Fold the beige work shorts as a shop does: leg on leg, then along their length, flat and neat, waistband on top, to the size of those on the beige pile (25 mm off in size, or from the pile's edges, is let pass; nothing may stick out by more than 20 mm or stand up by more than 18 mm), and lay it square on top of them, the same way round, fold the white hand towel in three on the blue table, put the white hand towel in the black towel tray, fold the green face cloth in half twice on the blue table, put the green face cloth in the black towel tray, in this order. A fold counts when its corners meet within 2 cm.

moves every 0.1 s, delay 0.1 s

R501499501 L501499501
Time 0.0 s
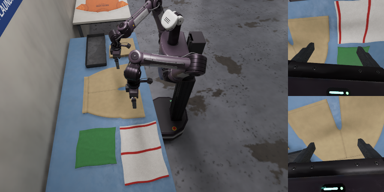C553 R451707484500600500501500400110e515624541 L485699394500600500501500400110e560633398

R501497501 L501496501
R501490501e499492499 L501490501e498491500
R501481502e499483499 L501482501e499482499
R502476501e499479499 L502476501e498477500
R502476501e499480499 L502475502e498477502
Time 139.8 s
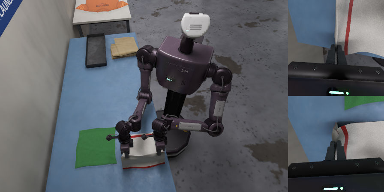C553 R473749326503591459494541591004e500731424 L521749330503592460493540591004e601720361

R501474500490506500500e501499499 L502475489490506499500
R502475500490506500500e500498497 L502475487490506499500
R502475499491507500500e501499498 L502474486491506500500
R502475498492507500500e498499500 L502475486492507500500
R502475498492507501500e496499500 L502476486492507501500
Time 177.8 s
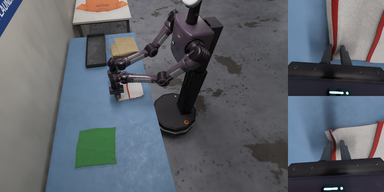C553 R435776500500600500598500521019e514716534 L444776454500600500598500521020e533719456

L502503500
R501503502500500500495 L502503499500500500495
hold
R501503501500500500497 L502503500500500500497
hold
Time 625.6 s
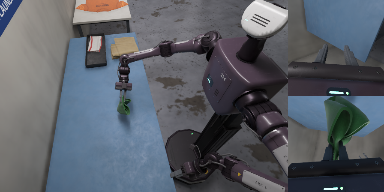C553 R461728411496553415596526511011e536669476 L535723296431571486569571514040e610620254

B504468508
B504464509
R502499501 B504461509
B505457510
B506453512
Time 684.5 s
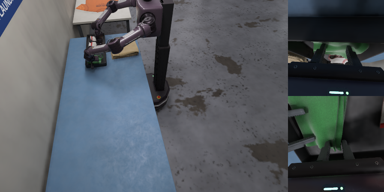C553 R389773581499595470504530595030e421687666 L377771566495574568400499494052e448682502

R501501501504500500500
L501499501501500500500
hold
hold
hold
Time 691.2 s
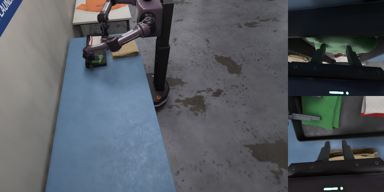C553 R401755589484597482483515597030e420674673 L377771571503572570400500504052e444683508

R506499502501498502500
R503500501
hold
hold
hold
L501499501500499500500
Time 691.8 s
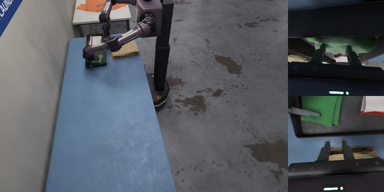C553 R403755589482597483481513597030e419673673 L377771571503572570400500504052e444683508

L501499501500497500500
L501500501500496500500
L500500500500495500500
L500500501500495500500
L500500501500494501500
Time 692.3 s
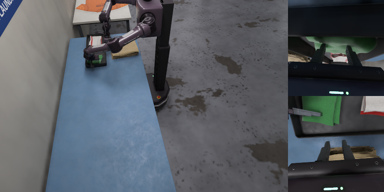C553 R403755589482597483481513597030e419673673 L377771571499572570400500498052e446683505

L500500501500494500500
L501499501500494500500e504500495
L500499500500494500500
L500499500499495500500
L500500501500496500500
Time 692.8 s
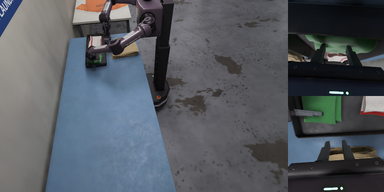C553 R403755589482597483481513597030e419673673 L376771571491572569401500486052e449684501

L500500501500496501500
hold
hold
hold
L501499500
L501497500
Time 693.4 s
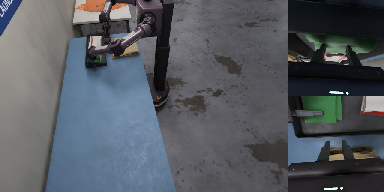C553 R403755589482597483481513597030e419673673 L376771571487572568402499482052e450685499

L501496500499500499500
L501495500
L501493500499500500500
L501492499498500500500
L501492496496500499500
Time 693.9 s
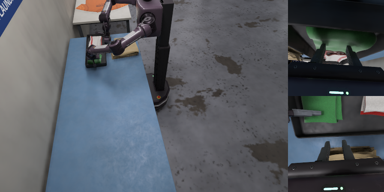C553 R403755589482597483481513597030e419673673 L376768571488573567402500482052e450684499

L501492493494500499500
L500492491493501499500
L499492489493501499500
L499493489495501499500
L500494490496501499500
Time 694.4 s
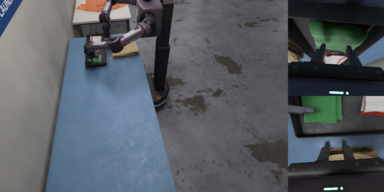C553 R403755589482597483481513597030e419673673 L375764566490580559401500483052e449678499

L501496494
hold
hold
hold
R498499502498500499500
R494500504496501498504 L501500501
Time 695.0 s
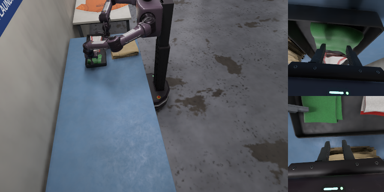C553 R403755589482597483481513597030e419673673 L375763564491582557401500484052e448676499

R492501506496501497500 L501501502
R492501505495501496507 L501501502
R492501503494501495500 L501501501
R491502502493502495504 L501502501
R490503501492502495500 L501502501
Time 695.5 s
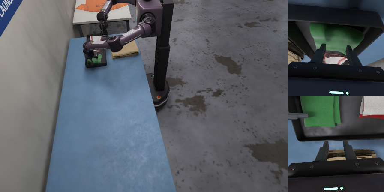C553 R398756591488596475484523596037e422675679 L375764564491582557401500484052e448677499

R491504499492502495503 L501503501499500500500
R491506494491502494500 L501503502
R491507489490502494504 L501504502
R493510487489503495500 L501504501
R495511486489503495500 L501504500
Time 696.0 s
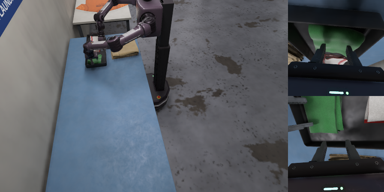C553 R392759589497592460491540591048e424679683 L375766565491582556401500484052e447678501

R498510488490502496500 L501504500
R500508489492502497500 L502504501
R501508492495501498500 L502504500
R501507494497500499503 L501504500
R501506496497500500500 L501503500
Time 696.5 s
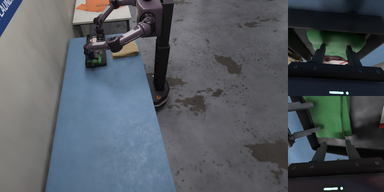C553 R390765583502584446498554584048e426686683 L375769565491582556401500484052e447679501

R502506497 L502503501
R502504498498500500500 L502503501
R501503498 L501502500
L501501500
hold
